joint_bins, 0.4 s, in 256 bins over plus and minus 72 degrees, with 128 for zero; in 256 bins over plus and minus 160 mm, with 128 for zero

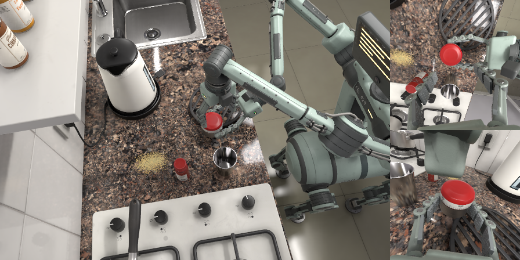R joints 128 33 -118 124 -141 60 102, 623 -22 57, 90 23 -38, 25 -97 0, 71. L joints 129 0 -112 41 -49 106 -29, 615 5 159, 0 -1 -100, -93 -37 0, 91. Torso joints 232. Camera 701 476 940, -1 -49 -87, -99 15 -7

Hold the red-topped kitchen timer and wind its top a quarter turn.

127 128 128 126 128 127 127 135 138 148 130 155 129 127 134 201 128
